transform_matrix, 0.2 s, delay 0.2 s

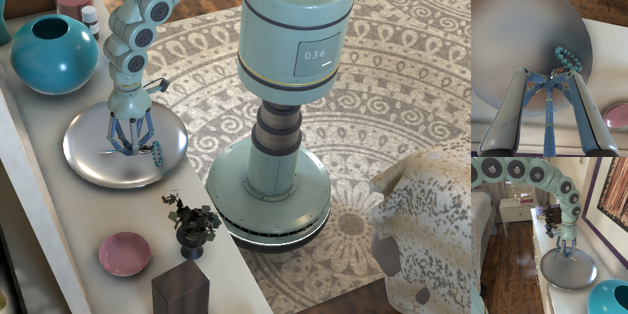R 224 -545 39, 3 -1 -100, 70 -71 2, 0, tips 0 -3 189, -10 3 180, 2 3 190, -5 7 192, -9 -3 193. Camera 1287 -854 1275, -58 32 -75, 42 90 6
matrix: 0.709 0.705 0.027 0.224 0.705 -0.709 -0.007 -0.545 0.014 0.024 -1.000 0.039; gripper: 0.000; thumb: 0.000 -0.003 0.189; index: -0.010 0.003 0.180; middle: 0.002 0.003 0.190; ring: -0.005 0.007 0.192; little: -0.009 -0.003 0.193

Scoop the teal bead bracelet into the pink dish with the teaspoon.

matrix: 0.669 0.743 0.021 0.226 0.743 -0.670 -0.003 -0.546 0.012 0.018 -1.000 0.039; thumb: 0.000 0.001 0.188; index: -0.002 0.001 0.185; middle: 0.000 0.000 0.188; ring: -0.002 0.003 0.191; little: -0.004 -0.001 0.191
